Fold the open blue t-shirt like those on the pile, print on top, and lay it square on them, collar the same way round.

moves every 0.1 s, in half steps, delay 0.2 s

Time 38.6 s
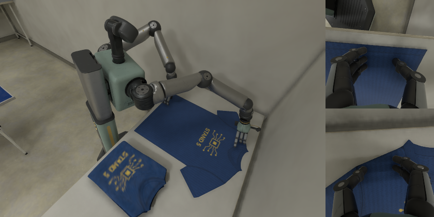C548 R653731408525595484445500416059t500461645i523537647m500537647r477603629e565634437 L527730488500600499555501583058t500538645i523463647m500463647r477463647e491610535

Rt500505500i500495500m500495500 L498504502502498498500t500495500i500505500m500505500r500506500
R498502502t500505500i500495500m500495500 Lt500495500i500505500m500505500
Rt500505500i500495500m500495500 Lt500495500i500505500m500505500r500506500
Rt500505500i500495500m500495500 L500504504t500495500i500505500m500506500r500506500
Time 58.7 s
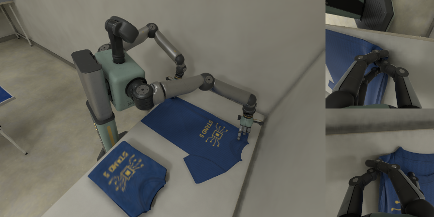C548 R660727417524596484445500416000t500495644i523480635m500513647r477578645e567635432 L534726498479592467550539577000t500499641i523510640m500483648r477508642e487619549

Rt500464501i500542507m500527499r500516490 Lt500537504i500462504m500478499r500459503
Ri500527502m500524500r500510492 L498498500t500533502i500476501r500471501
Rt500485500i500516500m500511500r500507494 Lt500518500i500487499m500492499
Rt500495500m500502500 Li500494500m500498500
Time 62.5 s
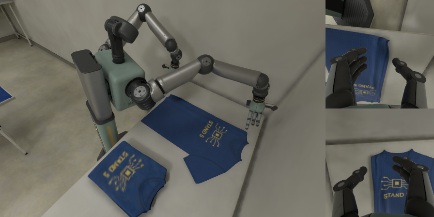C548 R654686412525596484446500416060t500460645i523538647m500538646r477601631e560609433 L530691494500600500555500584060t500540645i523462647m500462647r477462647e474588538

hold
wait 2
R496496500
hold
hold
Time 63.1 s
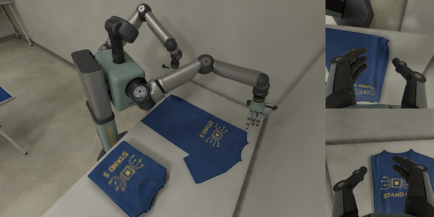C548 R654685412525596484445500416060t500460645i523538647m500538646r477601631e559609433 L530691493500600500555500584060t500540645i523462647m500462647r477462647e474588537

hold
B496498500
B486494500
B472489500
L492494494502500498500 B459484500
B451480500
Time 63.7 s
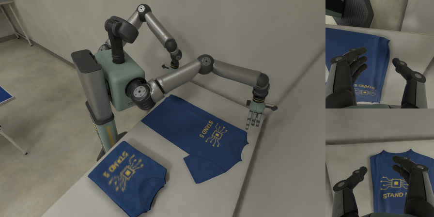C548 R653686410524596484446500416060t500460645i523538647m500538646r477601631e556608428 L529691491499600499555501584060t500540645i523462647m500462647r477462647e471588532

B448478500
B452480500
B459483500
B471489500
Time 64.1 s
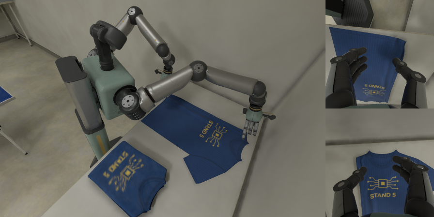C548 R639685389525596484445501416060t500460645i523538647m500538646r477601631e543609408 L515690470500600501555499584060t500540645i523462647m500462647r477462647e458588512

B485494500
hold
hold
hold
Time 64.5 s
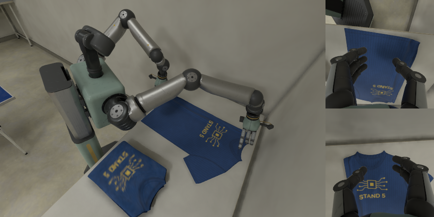C548 R633685380525596484445500416060t500460645i523538647m500538646r477601631e539609401 L509690461500600500555499584060t500540645i523462647m500462647r477462647e454588505

hold
hold
hold
L498500502
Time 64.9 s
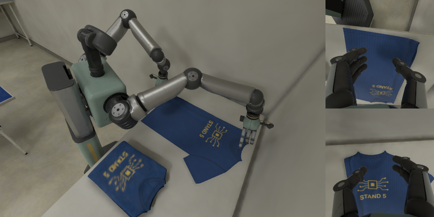C548 R634686381525596484445500416060t500460645i523538647m500538646r477601631e539608401 L510690462500600500555500584060t500540645i523462647m500462647r477462647e454588505

hold
hold
R494502498 L494504498
R490510495 L492510496
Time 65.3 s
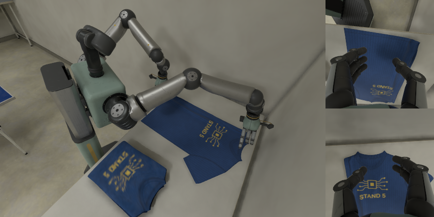C548 R634686381525596484445500416060t500460645i523538647m500538646r477601631e539609401 L510691462500600500555500584060t500540645i523462647m500462647r477462647e454588505

R487522491 L490520491
R487530489 L489526489
R483538487500502500500 L485534487500502500500
R481542485 L483538485
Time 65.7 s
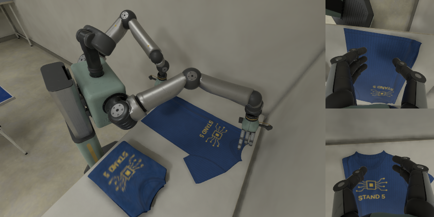C548 R632688379525596484445500416060t500460645i523538647m500538646r477601631e538610403 L509693461500600500555500584060t500540645i523462647m500462647r477462647e455589505

R481542485 L483538485
R481542485 L485536485
R483542485500502498500 L485538485
R483542485 L483538485500502500500
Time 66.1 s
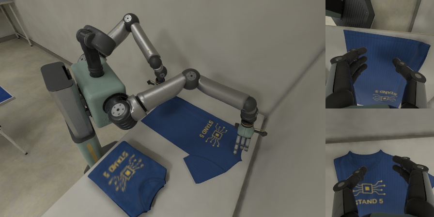C548 R629699376524596484445500417060t500460645i523538647m500538646r477601631e539615407 L506702457500600500556500583060t500540645i523462647m500462647r477462647e460594505

R481544485 L483538485e518518493
R481544485 L483538485e519518491
R481544485 L483540485e518522493
R481544485500502500500 L483538485500502498500
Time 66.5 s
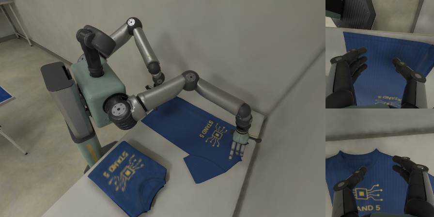C548 R625709372525596484444501417060t500460645i523538647m500538646r477601631e539619410 L503711454500600500556500583060t500540645i523462647m500462647r477462647e464598503

R483538487 L487534485
R485532489 L489528487
R489524491 L489522491
R492516494 L490514495
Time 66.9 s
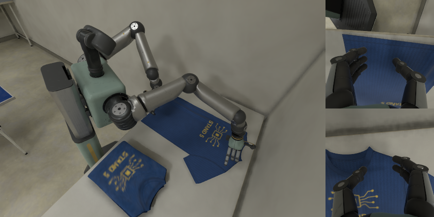C548 R622719369525596484443501418060t500460645i523538647m500538646r477601631e540624411 L500719450500600500557499582060t500540645i523462647m500462647r477462647e467603501

L494506500
hold
R496496502 L498498500
hold
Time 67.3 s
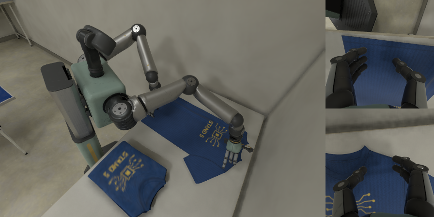C548 R621722368525596484443501418060t500460645i523538647m500538646r477601631e540626411 L499722449500600500557499582060t500540645i523462647m500462647r477462647e468605501

hold
hold
R496500500 L496500500
R496502498 L496502500
R494504498 L496506502
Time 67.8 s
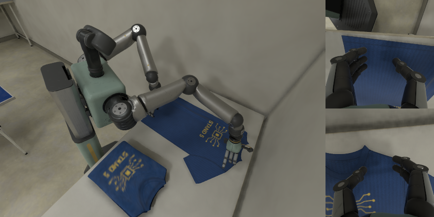C548 R621722368525596484443501418060t500460645i523538647m500538646r477601631e540626411 L499722449500600500557500582060t500540645i523462647m500462647r477462647e468605501

R494506496 L498508502
R494508496 L498510500
R492508494 L496510500
R492510494 L496512502
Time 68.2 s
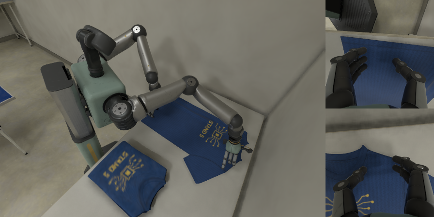C548 R620724367525596484443501418060t500460645i523538647m500538646r477601631e540626411 L499724449500600500557500582060t500540645i523462647m500462647r477462647e469606501

R492510494 L496512502
R492510496 L496512502
R494510496 L496510502
R496510498e504504492 L496510500
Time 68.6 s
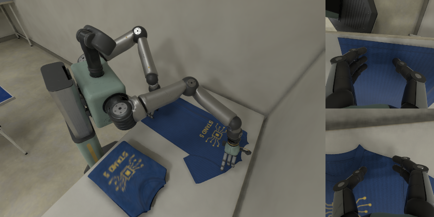C548 R619727365525596484443501418060t500460645i523538647m500538646r477601631e541628411 L498727449500600500557500582060t500540645i523462647m500462647r477462647e470608501

R496510498 L498510500
R496510500 L498510500
R498510502 L498508500
R498504502 L498506500
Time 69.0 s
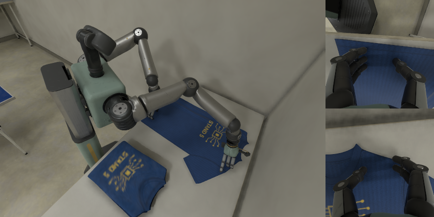C548 R619730365525596484443501418060t500460645i523538647m500538646r477601631e541629411 L498729449500600500557500582060t500540645i523462647m500462647r477462647e471610501

R498502500
L498504502500500500500
hold
hold
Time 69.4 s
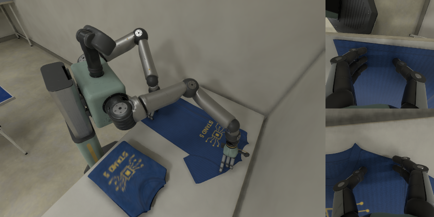C548 R619731365525596484443501418060t500460645i523538647m500538646r477601631e541630411 L498730449500600500557500582060t500540645i523462646m500462647r477462647e471610501

Lm500499500
hold
R498500502m500500501
R498502502
Li500500501
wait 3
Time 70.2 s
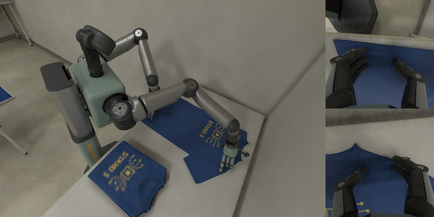C548 R619731365525595483443500418060t500460645i523538647m500538647r477601631e541630411 L498730449500600500557501582060t500540645i523462647m500462646r477462647e471611501

Rt500504500i500496500m500496500r500502498 Lt500496500i500504500m500503500r500504500
Rt500505500i500495500m500495500 Lt500495500i500505500m500505500r500505500
Ri500495500
Rt500505500i500495500m500495500 L498504502t500495500i500505500m500505500r500505500
Rt500505500i500495500m500495500 L498504502t500495500i500505500m500505500r500505500
Rt500505500i500495500m500495500 Lt500495500i500505500m500505500r500505500
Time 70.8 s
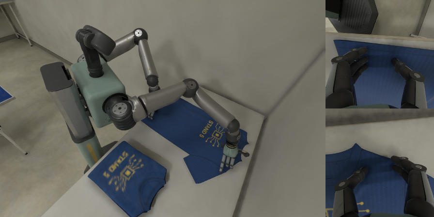C548 R619731365525595483443500418056t500463645i523533647m500537647r477600631e541630411 L498730449499600500557501582053t500536645i523464647m500465646r477465647e471611501

Rt500505500i500494500m500495500 Lt500495500i500505500m500505500r500505500
Rt500505500i500494500m500495500 Lt500495500i500505500m500505500r500505500
Rt500505500i500494500m500495500 Lt500495500i500505500m500505500r500505500
Rt500505500i500494500m500495500 Lt500494500i500505500m500505500r500505500
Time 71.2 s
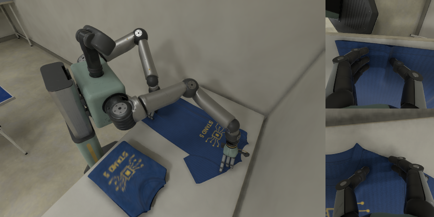C548 R619731365525595483443501418051t500466645i523527647m500535647r477600631e541630411 L498730449500600499557501582045t500531645i523467647m500468647r477468647e471611501

Rt500505500i500494500m500495500 Lt500494500i500505500m500505500r500505500
Rt500505500i500494500m500495500 Lt500494500i500505500m500505500r500505500
Rt500505500i500494500m500495500 Lt500494500i500505500m500505500r500505500
Rt500506500i500494500m500495500 Lt500494500i500505500m500505500r500505500
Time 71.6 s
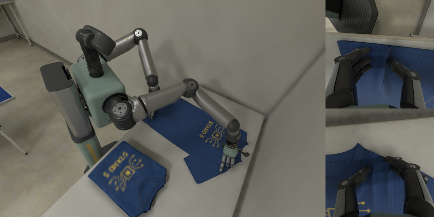C548 R619731365525595484443501418045t500470645i523520647m500533647r477600631e541630411 L498730449500600499557501582036t500526645i523470647m500472647r477472647e471611501

Ri500494500m500494500 Lt500494500i500505500m500505500r500505500
Rt500506500i500494500 Lt500494500i500505500m500505500r500506500
Rt500506500i500494500m500494500 Lt500494500i500505500m500505500
Rt500506500i500494500m500494500 Lt500494500i500505500m500505500r500506500
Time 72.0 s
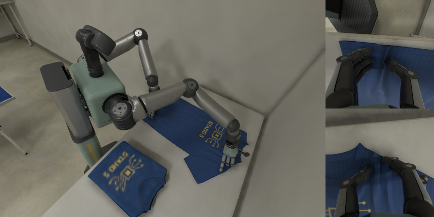C548 R619731365525595484443501418038t500473645i523513647m500529647r477600631e541630411 L498730449500600500557501582027t500520645i523475647m500476647r477475647e471611501

Rt500506500i500494500m500494500 Lt500494499i500505500m500505500r500506500
Rt500507499i500494499m500494499 Lt500493499i500505500m500505500r500506500
R496504498t500507499i500494499m500494499 Lt500493499i500505500m500505500r500506499
Rt500507499i500494499m500494499 Li500505500m500505500r500506500
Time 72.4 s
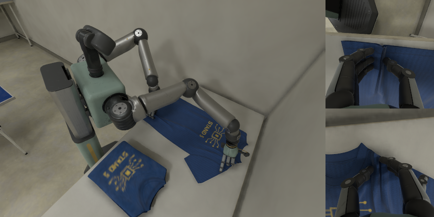C548 R619731365525595484443501418030t500477646i523507647m500525647r477600631e541630411 L498730449500600500557500582017t500515645i523479646m500481647r477480647e471611501

Ri500495500m500495500 Lt500495500i500505500m500505500r500506500
Rt500506499m500495500 Lt500495500i500505500m500505500r500505500
Rt500506500m500496500 Lt500495500i500505500m500506500r500506500
Rm500495500 Lt500495500i500505500m500506500r500506500
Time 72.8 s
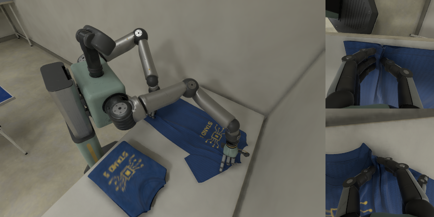C548 R619731365525595484443501418021t500481645i523502647m500520646r477600631e541630411 L498730449500600500557500582009t500510645i523484647m500484647r477484647e471610501

Rt500505500m500495500 Lt500494500i500505500m500506500r500506500
Rt500506500m500495500 Lt500494499i500505500m500502499r500507499
Rt500507499m500495500 Lt500498499i500505500r500507499
Rm500495500 Li500505500r500507499
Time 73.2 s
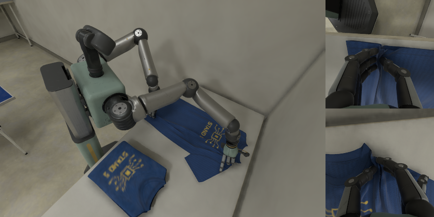C548 R619731365525595484443501418013t500485646i523501647m500515647r477600631e541630411 L498730449500600500557500582004t500507646i523489647m500485648r477489648e471610501

Rt500507499m500494500 Li500506500r500507499
Rm500494500 Li500506499m500502499r500507499
Rt500501500m500494500 Li500507499r500502499
Rt500501499m500493499 Li500507499
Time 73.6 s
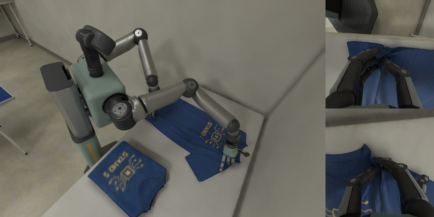C548 R619731365525595484443501418006t500488646i523501647m500512647r477600631e541630411 L498730449500600500557500582005t500508646i523492647m500485647r477493648e471610501

Rt500513494i500491496m500489495r500501499 Lt500497499i500501500r500503499
Rt500525486i500482490m500481490r500498502 Lt500486493i500506497m500507498r500509497
Rt500533479i500476485m500475485r500495504 Lt500475485i500512493m500513495r500516493
Rt500531480i500482488m500475486r500493505 Lt500468478i500516491m500518492r500520490
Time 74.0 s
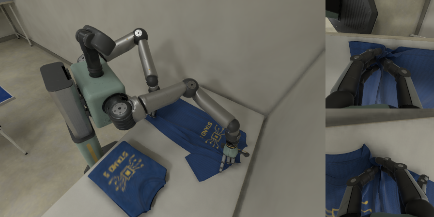C548 R619731365525595484443501418002t500490645i523495644m500510647r477599632e541630411 L498730449500600500557500582004t500508646i523496647m500486647r477494647e471610501

Rt500529481i500492494r500493505 Lt500470480
Ri500499500r500493505 Lt500472481i500508496r500514493
Rt500527482i500502502r500493504 Li500503498r500511494
Rr500493504
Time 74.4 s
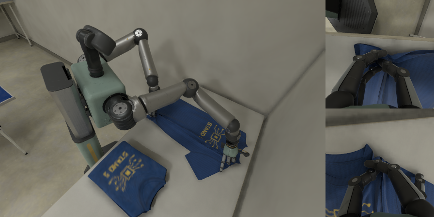C548 R619731365525595484443501418001t500494644i523478633m500512646r477592638e541630411 L498730449500600500557500582002t500503644i523509640m500483646r477502644e471610501

Rr500494503
Rr500494503
Rr500493503
Rr500493503
hold
Rr500495503
hold
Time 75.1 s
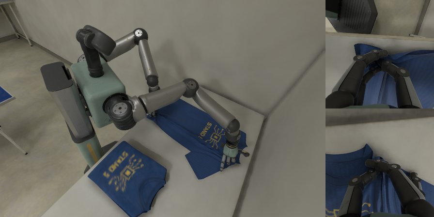C548 R619731365524596483443500418001t500494644i523480635m500512646r477582643e541630411 L498730449500600500557500582002t500503643i523509640m500483646r477502644e471610501

R498502500
R498498502 L496500502
R500494502 L498496504
R502488504502500498500 L500492506
R504482506 L500486508
R504478508 L499482510
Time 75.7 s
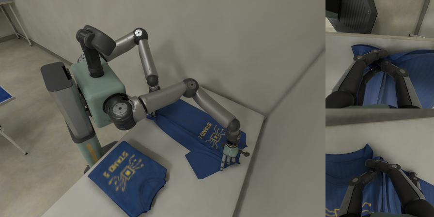C548 R619730366524596484443500418000t500495643i523480635m500513646r477580644e541629411 L499729450500600500557500582001t500500642i523509639m500481647r477503643e471610501

R503474510 L501482512t500479484e492484504
R503474510r500499500 L503480512t500480485i500501500
R506476508 L503480510
R506478508 L503482510
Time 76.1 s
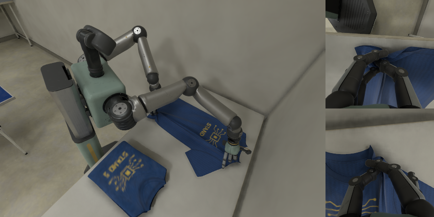C548 R621725368525596484443501418000t500495643i523480635m500513647r477578645e541627411 L500725452500600500557500582000t500497640i523509639m500480648r477504643e469606503

R506476508 L503482510
R504476508 L501480510
R504478508 L501482510
R504480508 L501484510
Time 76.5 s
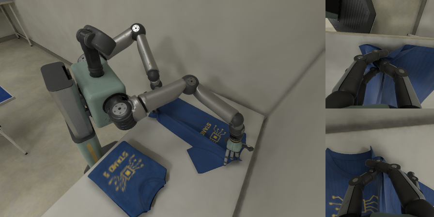C548 R622721370525596484443501418000t500495643i523480635m500513647r477577645e540624411 L501721454500600500557500582000t500497640i523510639m500480648r477504643e467604504

R504482506 L502486508
R502486504 L500490506
R500490502 L498492504
L498496502
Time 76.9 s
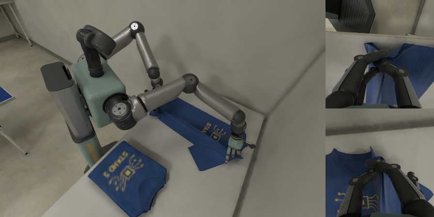C548 R623717371525596484443501418000t500495643i523480635m500513647r477577645e540623411 L502719456500600500557500582000t500497640i523510639m500480648r477504643e465602505

hold
hold
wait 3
R498492504 L498496504
R502486508502500498500 L500490506
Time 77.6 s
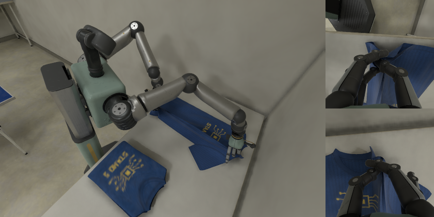C548 R624717371525596484443501418000t500495643i523480635m500513647r477577645e540623411 L502718456500600500557500582000t500497640i523510639m500480648r477504643e465602505

R505476512506498496500 L501484510
R507468516508498494500 L503480514
R509462521508496492500 L505476516
R509460523508496492500 L507474518
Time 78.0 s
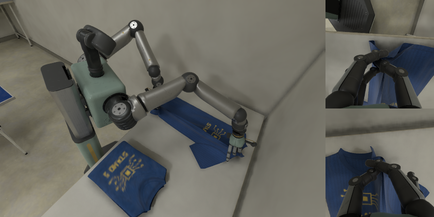C548 R625713374527596488444505418000t500495643i523480635m500513647r477577645e539620410 L503716458500600500557500582000t500497640i523510639m500480648r477504643e463601506

R509460523508496494500 L507472518
R511460525508496494500 L505472518
R511460525510496493500 L507472518e486484503
R511458525510496493500 L507474520e486484503
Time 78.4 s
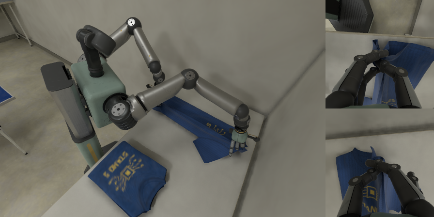C548 R628705379531595495447513417000t500495643i523480635m500513647r477577645e537615410 L505710462500600500557500582000t500497640i523510639m500480648r477504643e460598508

R511460525510496493500 L505476520e488488505
R510462527510496493500 L503478518
R510462529510496493500 L503480518
R510462531508496492500 L503482518
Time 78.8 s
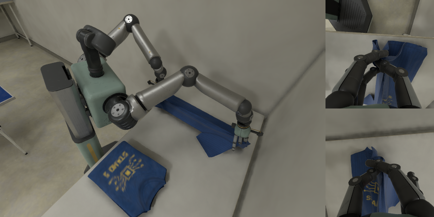C548 R631696385536593503450522416000t500495643i523480635m500513647r477577645e536610409 L507705466500600500557500582000t500497640i523510639m500480648r477505643e457594509

R508464531509496490500 L503484518
R508464533511496491500e492480492 L503482520
R508464531511496491500 L501482520
R510462531511496491500 L501482516
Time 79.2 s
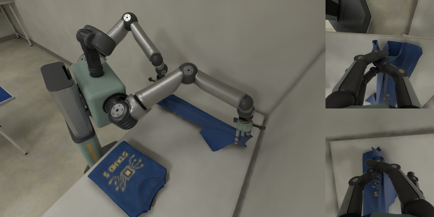C548 R633689392542590511454531417000t500495643i523480635m500513647r477577645e534605408 L508702470500600500557500582000t500497640i523510639m500480648r477505643e455593511

R510464531510496493500 L503484516
R510464531510496493500 L503484518
R508466531511496491500 L503482518
R508464533511494491500 L501482518
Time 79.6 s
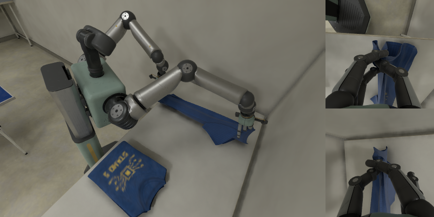C548 R636682399546587519458540419000t500495643i523480635m500513647r477577645e532602407 L509698473500600500557500582000t500497640i523510639m500480648r477505643e452592512

R508464533508496492500 L501484518
R510468535506498494500 L501486516
R510470537506496494500 L501488516
R510468537506496492500 L499488518
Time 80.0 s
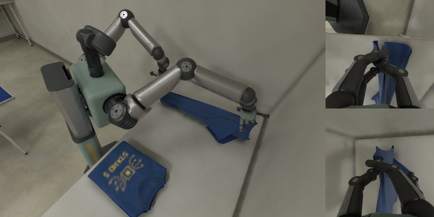C548 R638675405550583525462547420000t500495643i523480635m500513647r477577645e531600406 L510695477500600500557500582000t500497640i523510639m500480648r477505642e451590513

R508468537506498492500 L499488518
R508468537504498494500 L499488516
R508468537504496494500 L501486516
R508470535506496494500 L501486514
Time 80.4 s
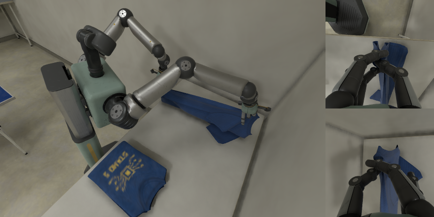C548 R641668415553579530467552422000t500495643i523480635m500513647r477577645e530598407 L511693481500600500557500582000t500497640i523510639m500480648r477506642e448589514

R508472533506498494500 L499488514t500481486
R506476528506498494500 L499490514e498494498
R503480522 L499492510e498494496
R501486514 L498494506m500524491
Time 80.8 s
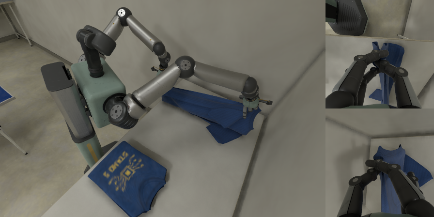C548 R643663422555576535470557423000t500495643i523480635m500513647r477577645e530598407 L512690484500600500557500582000t500497640i523510639m500480648r477506642e447588514

R500492506502500498500
R498496502
Li500501500
hold
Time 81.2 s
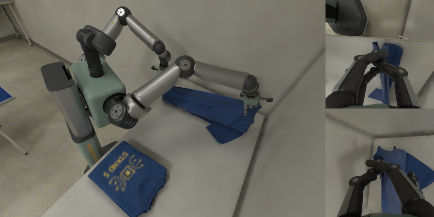C548 R644661424556575536471558424000t500495643i523480635m500513647r477577645e529598407 L512690484500600500557500582000t500496640i523510639m500480648r477506642e447587514

hold
hold
hold
hold
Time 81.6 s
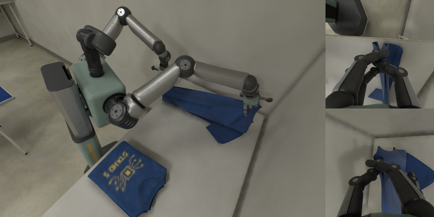C548 R644661424556575536471558424000t500495643i523480635m500513647r477577645e529598407 L512690484500600500557500582000t500496640i523510639m500480648r477506642e447587514

hold
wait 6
R496500496498500500500 L498500500
R496506492 L498502498502500498500
R497516488496500502500 L498506496
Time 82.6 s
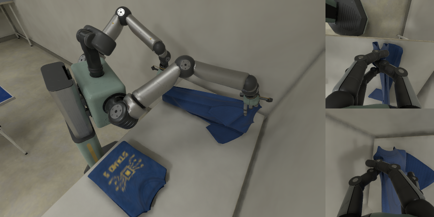C548 R644661423556575535471558424000t500495643i523480635m500513647r477577645e529598407 L512690484500600500557500582000t500496640i523510639m500480648r477506642e447588514

R497522482496502502500 L498508494504500496500
R497528478496502504500 L500510492506500496500
R495530476494502504500 L499510490506500496500
R498532474494502504500 L499512490506500494500
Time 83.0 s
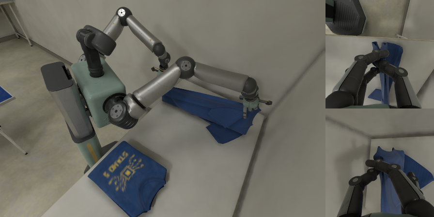C548 R644667420555577533469555422000t500495643i523480635m500513647r477577645e531600407 L512692483502600503557496582000t500496640i523510639m500480648r477506642e448588512

R495532476494502504500 L498512492506500494500
R493530476494504504500 L500510492506500496500
R492528473494504504500e508508494 L499510490506500496500
R490528473496502504500e508508492 L497510490504500496500
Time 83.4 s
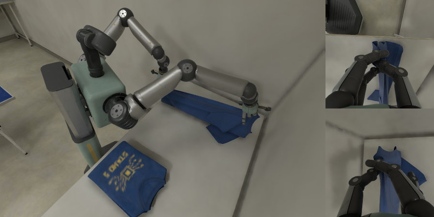C548 R643674414553580528466550421000t500495643i523480635m500513647r477577645e533603408 L513695481505600508557490581000t500496640i523510639m500480648r477506642e451588510

R486528471496502506500 L495508490504500496500
R486528471494502506500 L496508492
R488528471494502506500 L496510492504500498500
R488528473494504506500 L496510492504498496500
